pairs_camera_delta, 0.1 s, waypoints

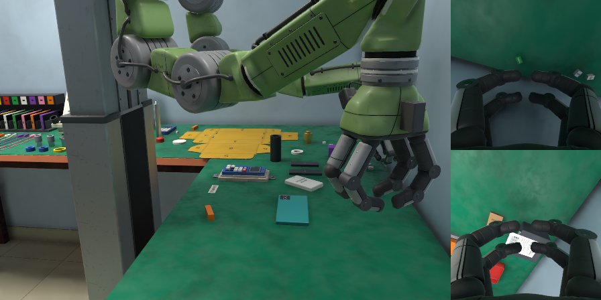R 188 68 466, 3 96 27, 96 -10 25, 14, tips 18 -15 130, 18 15 130, -18 14 130, -18 -14 130. L 458 33 1064, 17 94 29, -13 -27 95, 11, tips 18 13 130, 18 -13 131, -18 -13 130, -18 12 130. Base. Camera 398, -3 -96 -27

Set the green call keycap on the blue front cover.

R: position x=+0 y=+0 z=+1 grip=+1 thumb thumb_x=+0 thumb_y=-1 thumb_z=+0 index index_x=+0 index_y=+0 index_z=+1 middle middle_x=+0 middle_y=+0 middle_z=+0 ring ring_x=+0 ring_y=+0 ring_z=+0 | L: position x=+4 y=+13 z=-13 rotation rx=+0.0 ry=+5.2 rz=+0.7 grip=+1 thumb thumb_x=+0 thumb_y=+0 thumb_z=+0 index index_x=+0 index_y=+0 index_z=+0 middle middle_x=+0 middle_y=+0 middle_z=+0 ring ring_x=+0 ring_y=+0 ring_z=+0 | base forward=+0 left=+0 turn_left=+0.0
